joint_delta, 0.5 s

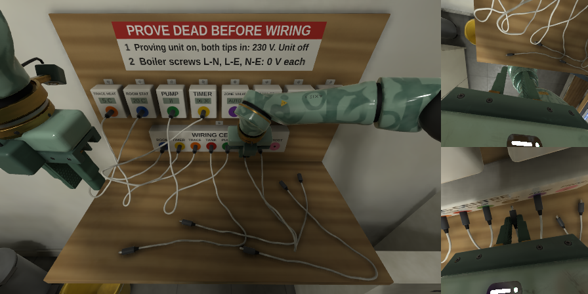R joints 109 19 -112 88 -122 76 -128, 587 -75 213, 41 0 -91, 0 -100 0, 13. L joints 139 57 -104 132 148 -106 101, 345 214 367, 13 -4 -99, -9 -100 2, 30. Torso joints 345. Base. Head 0 39. Camera 149 0 593, 78 0 -63, 0 -100 0

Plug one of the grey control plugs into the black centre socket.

R485474505414528488443488 L496499499495498500496500 E501500
